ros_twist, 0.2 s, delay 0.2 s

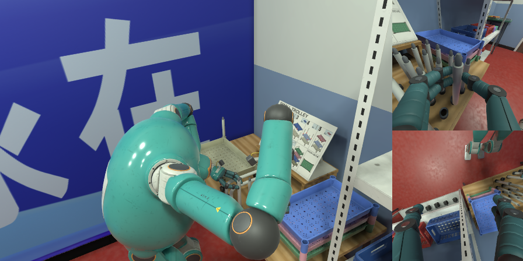R 342 -277 1100, 0 0 -100, 0 100 0, 126, tips 0 -75 146, 12 74 147, -12 74 147. L 337 163 759, 73 -59 -34, -62 -79 3, 13, tips 0 15 144, 12 -15 146, -12 -15 146. Base. Camera 87 -877 1660, 7 88 -48, 99 -13 -10

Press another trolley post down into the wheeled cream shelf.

right_twist: {linear: {x: 0.000, y: 0.000, z: 0.000}, angular: {x: 0.00, y: 0.00, z: 0.00}}
right_gripper: {position: 0.126}
right_thumb: {thumb_x: 0.000, thumb_y: 0.000, thumb_z: 0.000}
right_index: {index_x: 0.000, index_y: 0.000, index_z: 0.000}
right_middle: {middle_x: 0.000, middle_y: 0.000, middle_z: 0.000}
left_twist: {linear: {x: -0.134, y: 0.184, z: 0.003}, angular: {x: -0.12, y: 0.03, z: 0.30}}
left_gripper: {position: 0.000}
left_thumb: {thumb_x: 0.000, thumb_y: 0.000, thumb_z: 0.000}
left_index: {index_x: 0.000, index_y: 0.000, index_z: 0.000}
left_middle: {middle_x: 0.000, middle_y: 0.000, middle_z: 0.000}
cmd_vel: {linear: {x: 0.000, y: 0.000}, angular: {z: 0.00}}
